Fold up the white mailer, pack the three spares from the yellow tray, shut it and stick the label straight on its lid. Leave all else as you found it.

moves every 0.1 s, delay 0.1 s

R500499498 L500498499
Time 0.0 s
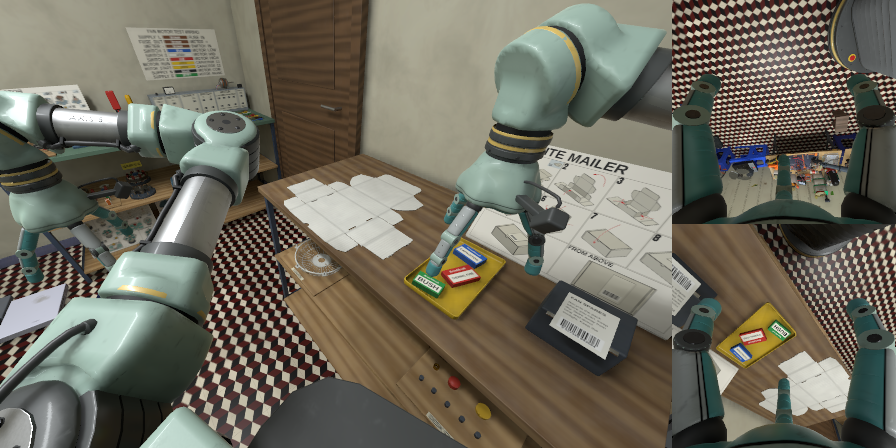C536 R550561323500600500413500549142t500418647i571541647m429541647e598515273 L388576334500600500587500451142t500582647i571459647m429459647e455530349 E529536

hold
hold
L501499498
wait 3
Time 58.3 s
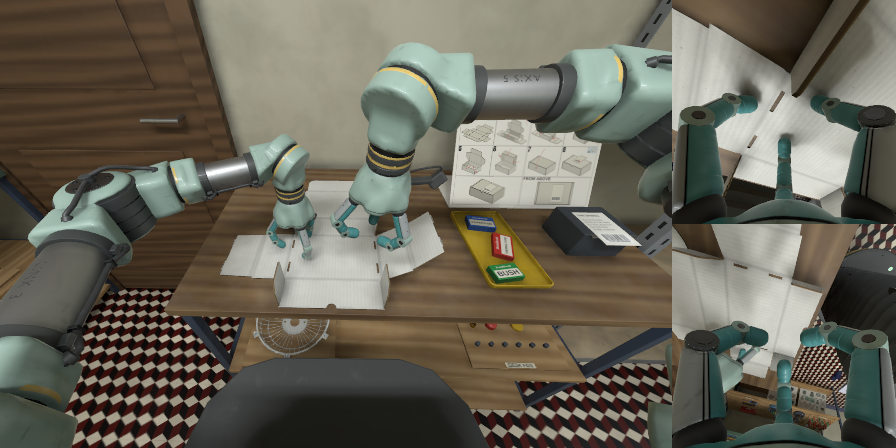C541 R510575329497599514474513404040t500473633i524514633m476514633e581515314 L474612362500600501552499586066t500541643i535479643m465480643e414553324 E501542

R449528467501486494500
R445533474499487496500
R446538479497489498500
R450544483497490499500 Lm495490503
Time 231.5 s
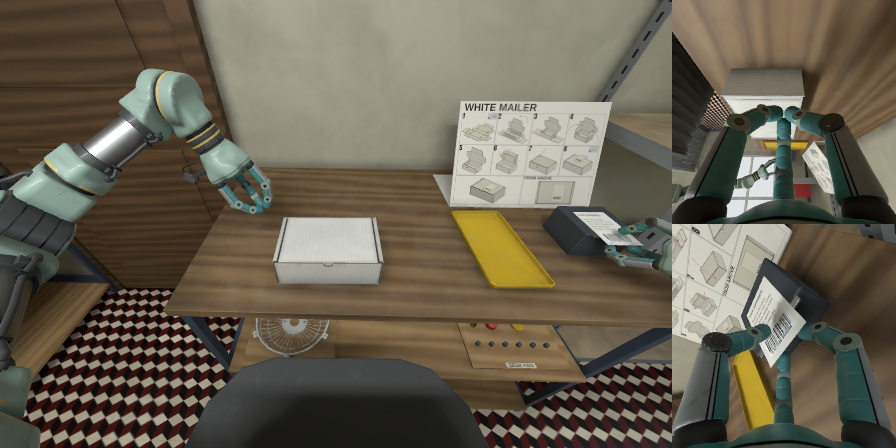C542 R658596346502553585499585447031t500477647i521512647m480512647e642553228 L456579361542591500455521587004t500510647i509495647m491495647e390554311 E501542

Rt500505500i495497500m506497500
Rt500505500i495497500m505497500
Rt500505500i495497500m506497500
Rt500505500i495497500m506497500
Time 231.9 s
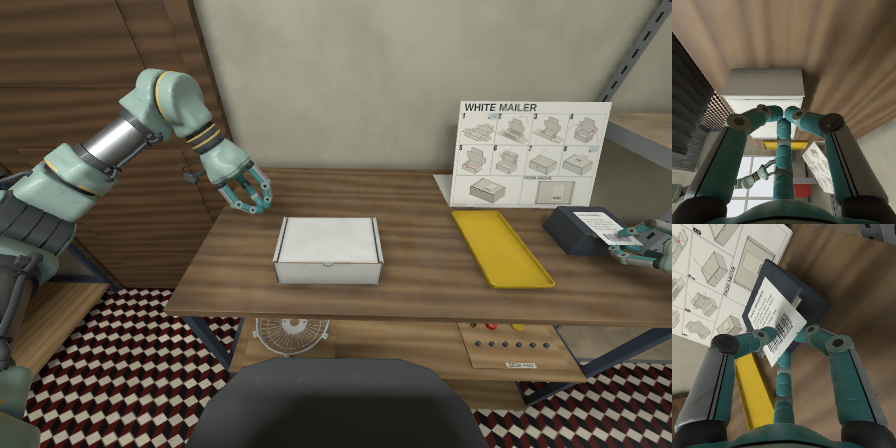C542 R658595346502553585499585447018t500483647i515508647m486508647e642553228 L456579361542591500455521587004t500510647i509495647m491495647e390554311 E501542

R499497499t500505500i495497500m506497500
Rt500505500i495497499m506497499
Rt500505500i494497499m506496499
Ri495497500
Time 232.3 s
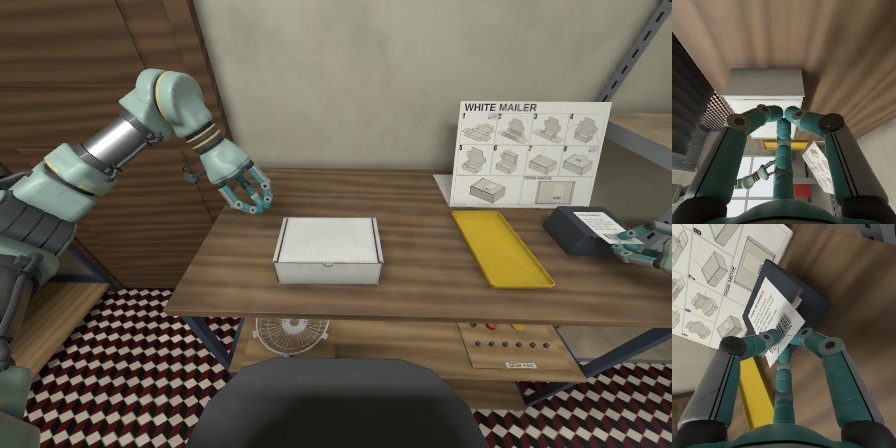C542 R658595346502553585499585447005t500489647i509505647m492505647e642553228 L456579361542591500455521587004t500510647i509495647m491495647e390554311 E501542

Rt500500499i495497500
Rt500504498i496498497m505497497
Rt500509496i492495494m510494494
Rt500513494i487493490m515492490
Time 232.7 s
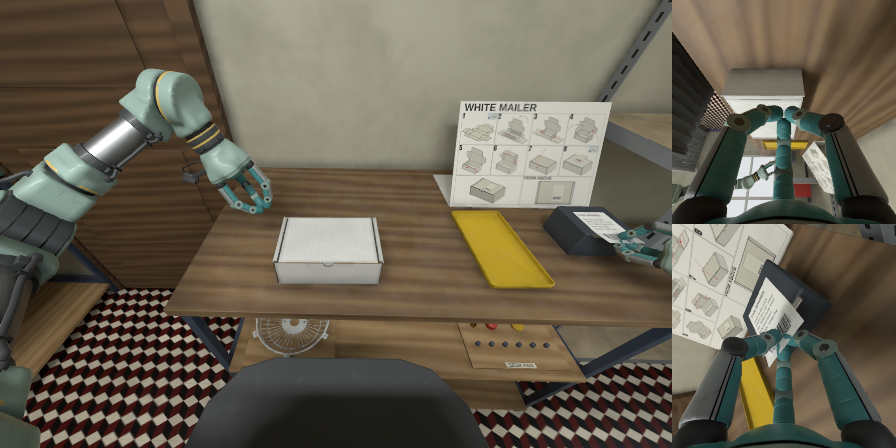C542 R658595346502553585499585447001t500489647i507504647m494503647e642553228 L456579361542591500455521587004t500510647i509495647m491495647e390554311 E501542

Ri487492491
Rt500512494
R499498497
R499494491
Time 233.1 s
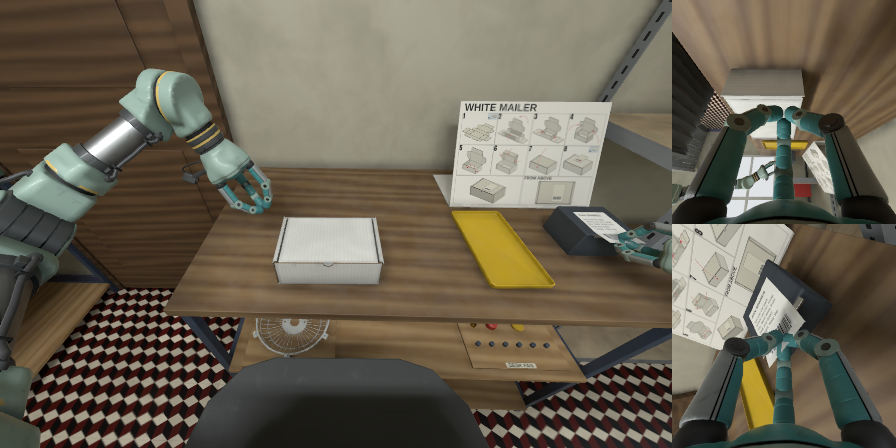C542 R658595346502553585499585447000t500490647i506503646m495503647e642553228 L456579361542591500455521587004t500510647i509495647m491495647e390554311 E501542

R499489483
R499481470
R499473462
R498462465e494501467
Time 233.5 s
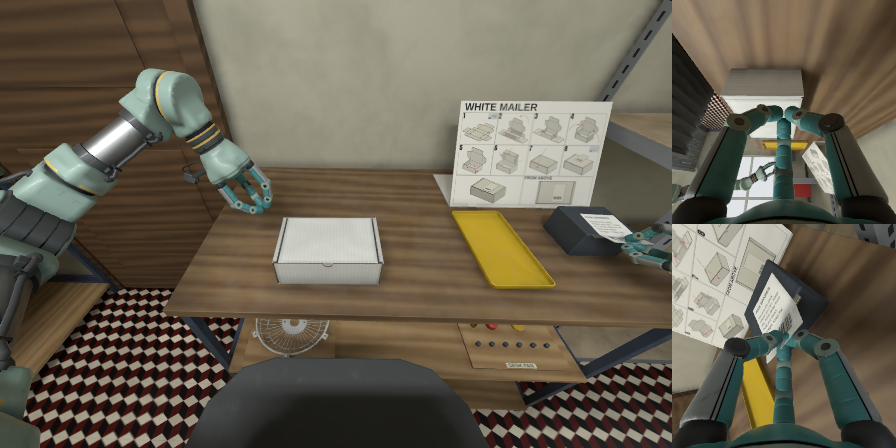C542 R658592340502553585499585447000t500491647i506503646m495503646e641552219 L456579361542591500455521587004t500510647i509495647m491495647e390554311 E501542

R498455473
R498463485
hold
R499491497
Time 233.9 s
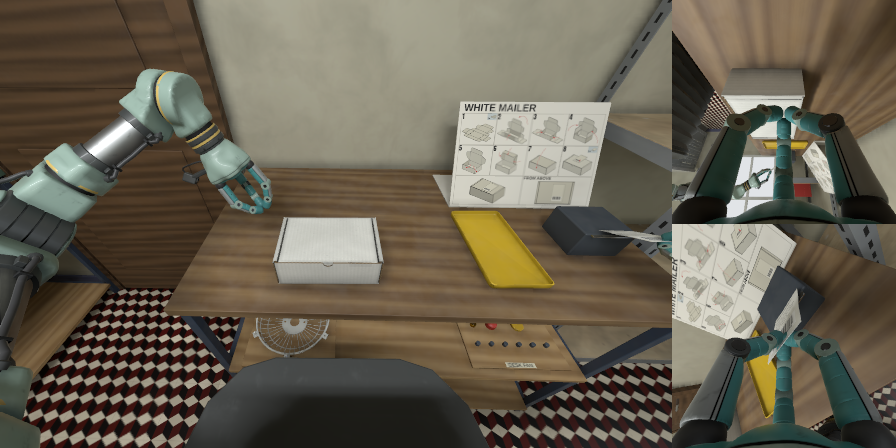C541 R657580333502553585499585447000t500491647i506503646m495503646e640552214 L456580362542591500455521587004t500510647i509495647m491495647e390554312 E501542

hold
hold
hold
R484484497499500500500
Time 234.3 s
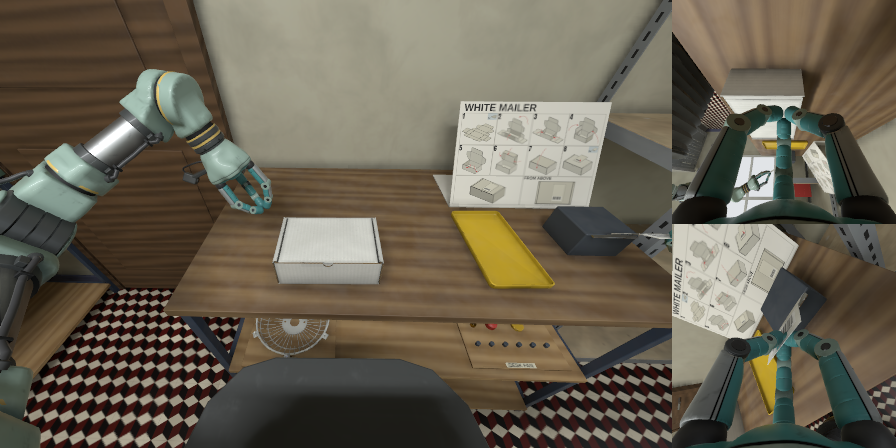C542 R657579332502553585499585447000t500491647i506503646m495503646e640552213 L456580361542591500455521587004t500510647i509495647m491495647e390554312 E501542

R467472496497500500500
R449470500495500500500
R438476505495500500500e504495516
R433485511495500500500
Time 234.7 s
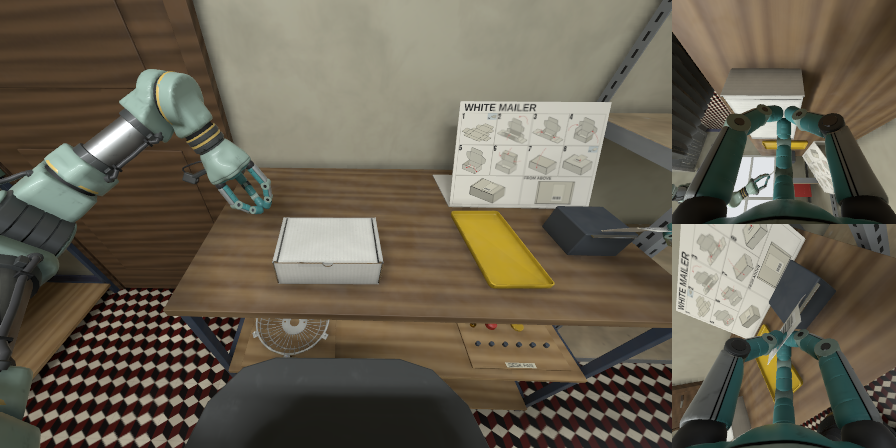C541 R647572332502556583499583444000t500491647i506503646m495503646e640550214 L456580361542591500455521587004t500510647i509495647m491495647e390554312 E501542

R432490514495500500500
R431492515495500501500
R430493515495499501500
R430493514495499500500
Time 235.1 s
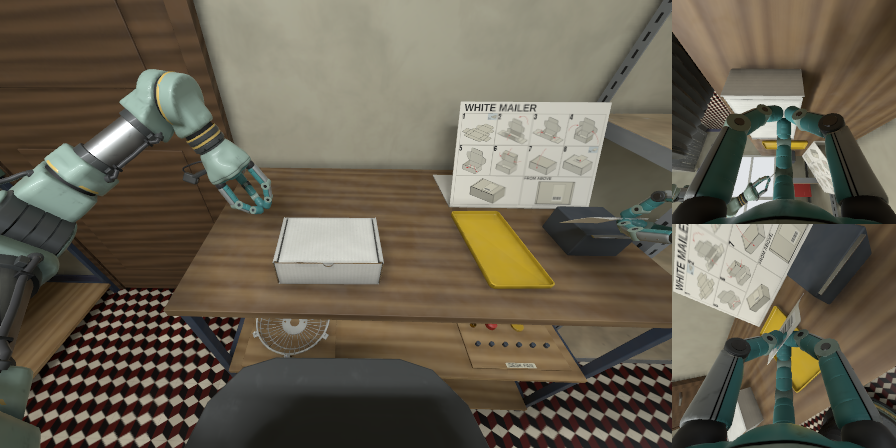C542 R624569337502561579498579439000t500491647i506503646m495503646e642549226 L456580361542591500455521587004t500510647i509495647m491495647e390554311 E501542

R430493514496499500500
R429493513496500500500
R429493513496500500500
R429493512496500500500e487493576
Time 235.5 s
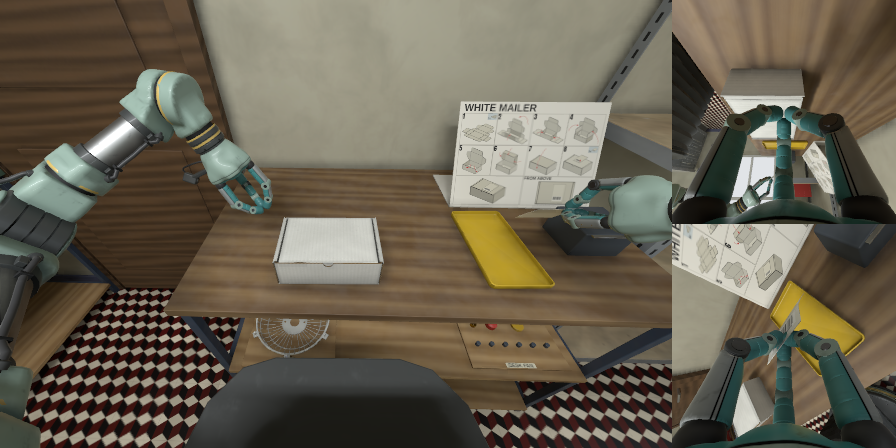C542 R601567342501565576499576435000t500491647i506503646m495503646e642549247 L456580361542591500455521587004t500510647i509495647m491495647e390554311 E501542

R429493511496500500500
R429494510496500500500
R429495508496500500500
R429497507 L499499499
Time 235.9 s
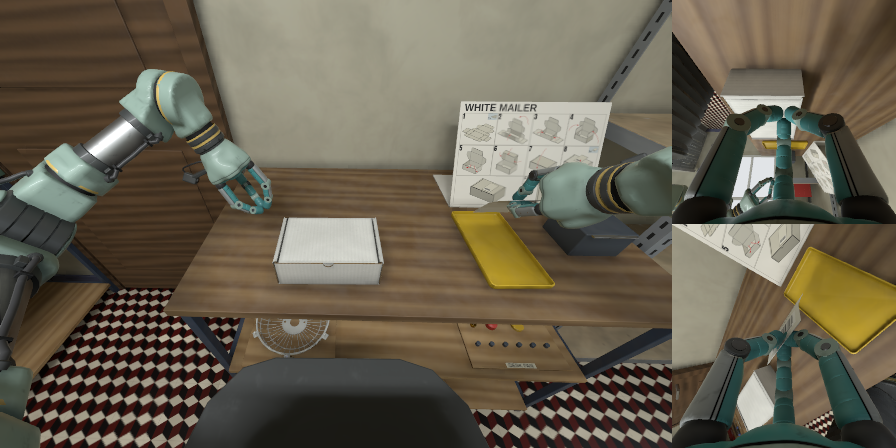C542 R578566346501568573499573432000t500491647i506503646m495503646e634545272 L456580361542591500455521587004t500510647i509495647m491495647e390554311 E501542

R429498506498500500500
R429498505498500500500
R429498504498499500500
R428499503498499500500e440473555
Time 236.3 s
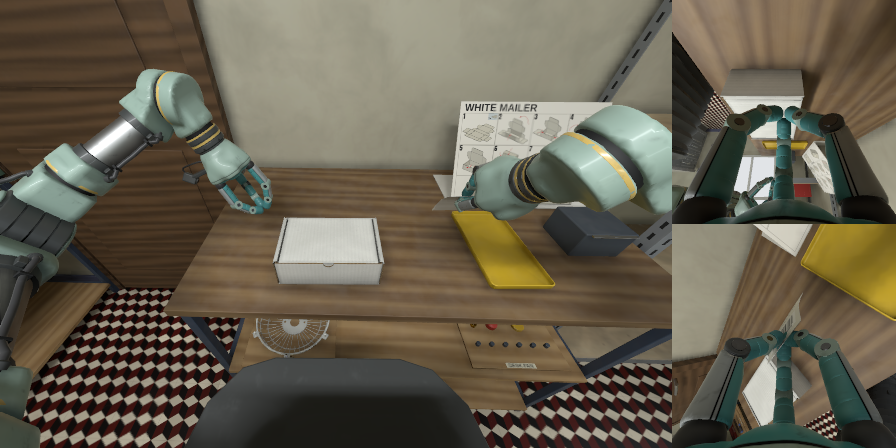C542 R555566348501570571498571430000t500491647i506503646m495503646e619538295 L456580361542591500455521587004t500510647i509495647m491495647e390554311 E501542

R428500501e436469548
R429499500499500500500e433463540
R429500499499500500500e431462533
R430499500498500500500e429467528
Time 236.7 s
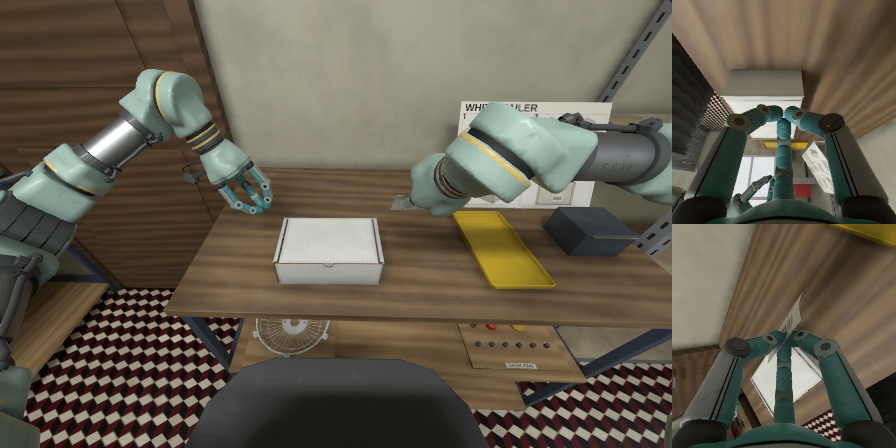C542 R531566349501572570499570428000t500491647i506503646m495503646e597526310 L456580361542591500455521587004t500510647i509495647m491495647e391554311 E501542

R429499500e428471523
R430497501498500500500e428479519
R434496502498499500500
R453497501
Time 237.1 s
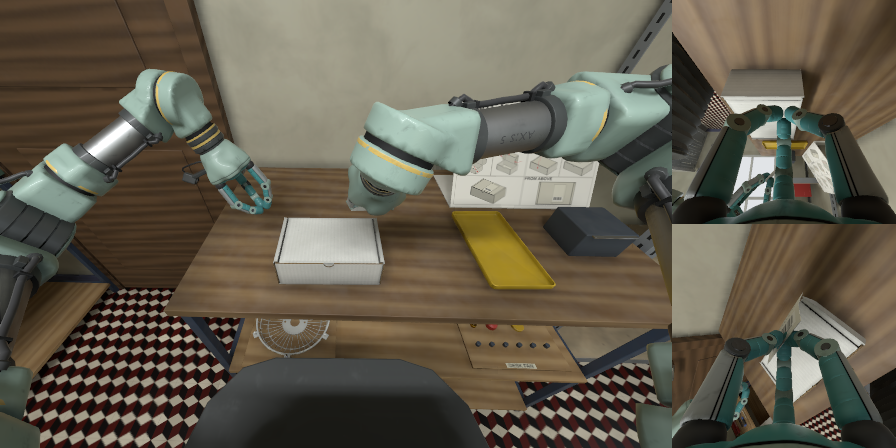C542 R508566350501573568499568427000t500491647i506503646m495503646e574517317 L456580361542591500455521587004t500510647i509495647m491495647e391554311 E501542

R475498500
hold
hold
hold
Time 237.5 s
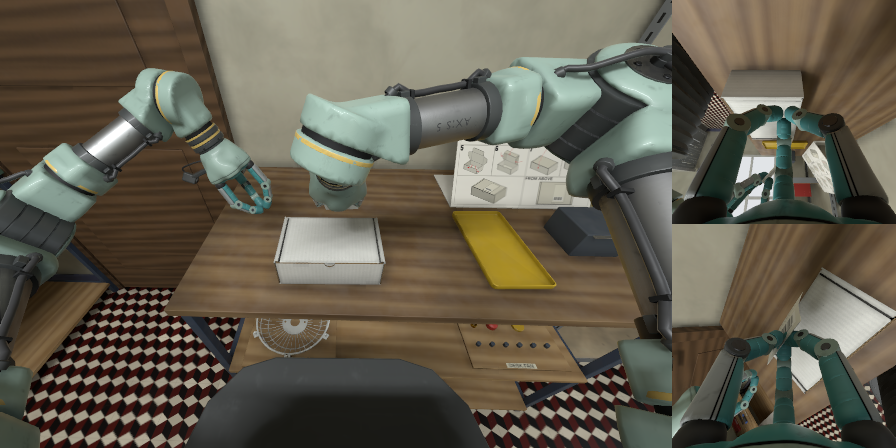C542 R499565350501574567500567426000t500491647i506503646m495503646e568517318 L457580361542591500455521587004t500510647i509495647m491495647e391553311 E501542

hold
hold
hold
R502499499
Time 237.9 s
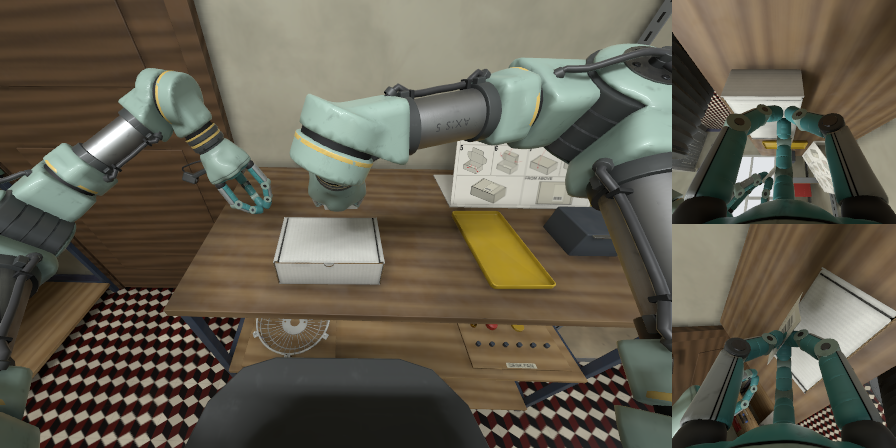C542 R498565350501574567500567426000t500491647i506503646m495503646e567517318 L456579361542591500455521587004t500510647i509495647m491495647e391554311 E501542

hold
hold
hold
hold
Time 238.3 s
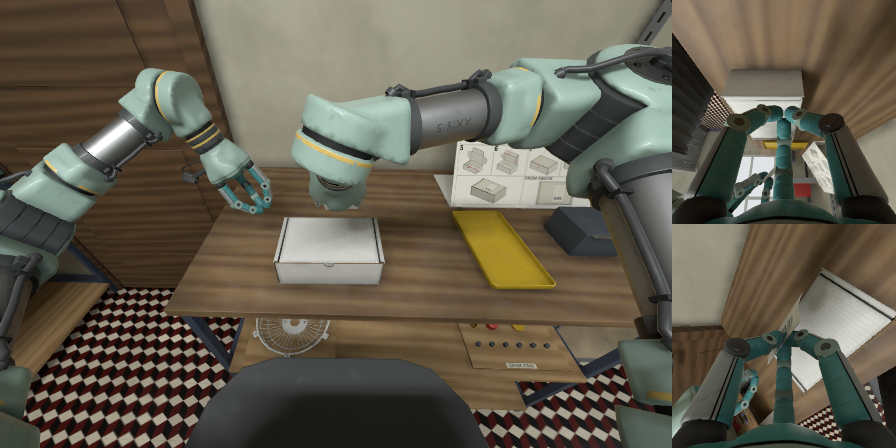C542 R499565350501574567500567426000t500491647i506503646m495503646e568517318 L456580361542591500455521587004t500510647i509495647m491495647e391554311 E501542

R502504497500499502500
R503510496500498504500
R504515495500497506500
R504516495500497506500
R503511496
